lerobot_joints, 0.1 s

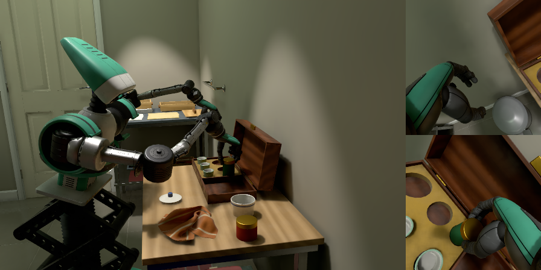R joints 92 3 -69 79 51 -76 35, 582 154 89, -1 1 -100, 81 58 0, 43, tips 15 17 124, 24 74 125, 7 76 125, -10 43 56, -22 41 51. L joints 78 104 -47 115 81 -70 37, 477 476 172, 1 0 -100, -94 -34 0, 51, tips 15 -14 125, 24 -80 126, 6 -80 126, -10 -41 66, -22 -39 59. Torso joints 136. Base. Camera 642 -1217 547, -12 96 -24, 99 11 -3
{"right_j1.pos": 91.9, "right_j2.pos": 3.3, "right_j3.pos": -68.8, "right_j4.pos": 79.2, "right_j5.pos": 51.3, "right_j6.pos": -75.7, "right_j7.pos": 34.6, "right_grip.pos": 45, "right_thumb_x.pos": 15.3, "right_thumb_y.pos": 16.8, "right_thumb_z.pos": 124.3, "right_index_x.pos": 24.1, "right_index_y.pos": 74.2, "right_index_z.pos": 125.3, "right_middle_x.pos": 6.6, "right_middle_y.pos": 75.8, "right_middle_z.pos": 125.2, "right_ring_x.pos": -9.9, "right_ring_y.pos": 43.0, "right_ring_z.pos": 55.9, "right_little_x.pos": -21.8, "right_little_y.pos": 41.0, "right_little_z.pos": 50.9, "left_j1.pos": 77.7, "left_j2.pos": 103.6, "left_j3.pos": -47.5, "left_j4.pos": 115.0, "left_j5.pos": 80.9, "left_j6.pos": -70.1, "left_j7.pos": 36.9, "left_grip.pos": 53, "left_thumb_x.pos": 15.2, "left_thumb_y.pos": -13.6, "left_thumb_z.pos": 124.6, "left_index_x.pos": 23.9, "left_index_y.pos": -80.0, "left_index_z.pos": 125.6, "left_middle_x.pos": 6.3, "left_middle_y.pos": -79.7, "left_middle_z.pos": 125.7, "left_ring_x.pos": -9.9, "left_ring_y.pos": -40.5, "left_ring_z.pos": 66.1, "left_little_x.pos": -21.6, "left_little_y.pos": -38.8, "left_little_z.pos": 59.2, "t1.pos": 135.8, "forward.pos": 0.0, "left.pos": 0.0, "turn_left.pos": 0.0}

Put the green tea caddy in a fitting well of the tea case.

{"right_j1.pos": 90.6, "right_j2.pos": 3.6, "right_j3.pos": -69.4, "right_j4.pos": 79.5, "right_j5.pos": 50.3, "right_j6.pos": -74.7, "right_j7.pos": 34.9, "right_grip.pos": 30, "right_thumb_x.pos": 16.4, "right_thumb_y.pos": 37.9, "right_thumb_z.pos": 120.2, "right_index_x.pos": 22.7, "right_index_y.pos": 63.3, "right_index_z.pos": 123.4, "right_middle_x.pos": 6.4, "right_middle_y.pos": 64.6, "right_middle_z.pos": 122.3, "right_ring_x.pos": -10.0, "right_ring_y.pos": 43.2, "right_ring_z.pos": 55.8, "right_little_x.pos": -21.0, "right_little_y.pos": 40.2, "right_little_z.pos": 51.6, "left_j1.pos": 77.7, "left_j2.pos": 103.6, "left_j3.pos": -47.5, "left_j4.pos": 115.0, "left_j5.pos": 80.9, "left_j6.pos": -70.1, "left_j7.pos": 36.9, "left_grip.pos": 54, "left_thumb_x.pos": 15.3, "left_thumb_y.pos": -13.3, "left_thumb_z.pos": 124.5, "left_index_x.pos": 23.8, "left_index_y.pos": -80.7, "left_index_z.pos": 125.6, "left_middle_x.pos": 6.2, "left_middle_y.pos": -79.8, "left_middle_z.pos": 125.7, "left_ring_x.pos": -9.9, "left_ring_y.pos": -40.6, "left_ring_z.pos": 65.4, "left_little_x.pos": -21.1, "left_little_y.pos": -38.8, "left_little_z.pos": 58.3, "t1.pos": 135.8, "forward.pos": 0.0, "left.pos": 0.1, "turn_left.pos": 0.0}
